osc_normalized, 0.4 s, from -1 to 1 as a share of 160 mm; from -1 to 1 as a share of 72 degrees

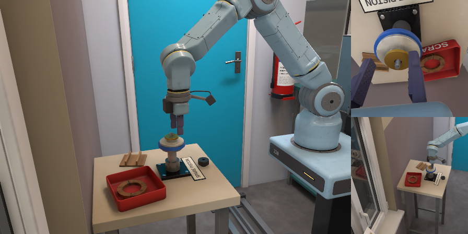R 584 60 143, 1 0 -100, -8 100 0, 49. Camera 774 805 442, -22 -92 -32, -97 25 -4

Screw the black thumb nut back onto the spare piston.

[-0.442, -0.020, -0.245, 0.000, 0.000, 0.000, -0.27]
